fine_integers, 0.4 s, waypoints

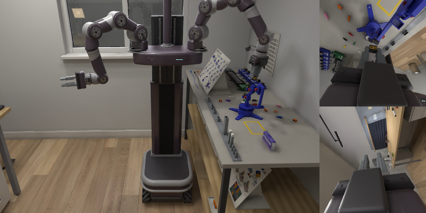R 302 -602 250, 35 -94 0, 8 3 -100, 26. L 238 504 266, -16 -8 -98, 42 -91 0, 23. Base. Camera 1657 -37 725, -91 -1 -42, -1 100 -1
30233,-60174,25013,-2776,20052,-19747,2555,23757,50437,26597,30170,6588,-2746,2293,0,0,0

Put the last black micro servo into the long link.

30314,-60186,24983,-2776,20044,-19748,2555,31802,49304,26676,31059,1101,-3119,0,8,2,-1
